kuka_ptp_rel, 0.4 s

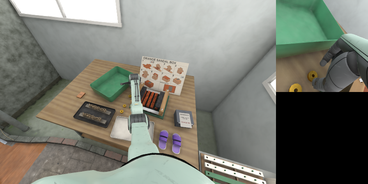R joints -32 42 57 0 -62 -1, 717 426 57, 1 0 -100, 84 54 0, 21, tips 20 28 149, 20 84 150, 8 52 90, -13 48 80. Torso joints 635. Base. Head 28 48. Camera 100 37 813, 59 31 -74, 47 -88 0

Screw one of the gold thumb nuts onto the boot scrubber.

PTP_REL {A1 -0.02, A2 -0.04, A3 -0.90, A4 -0.01, A5 0.93, A6 0.02}
GRIP(22.5)
